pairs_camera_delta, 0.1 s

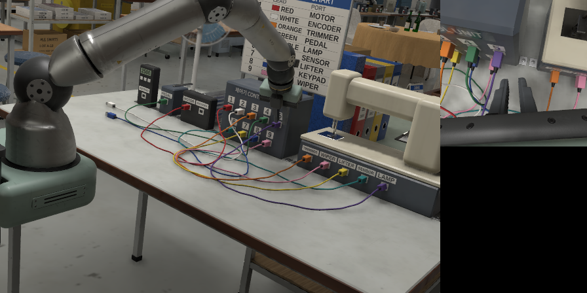R 177 -81 1627, 8 70 71, 91 25 -35, 14. Base. Camera 1364, 14 -94 -32

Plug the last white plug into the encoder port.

position x=-40 y=-22 z=+22 rotation rx=+1.0 ry=-6.7 rz=-1.7 | base forward=+0 left=+0 turn_left=+0.0
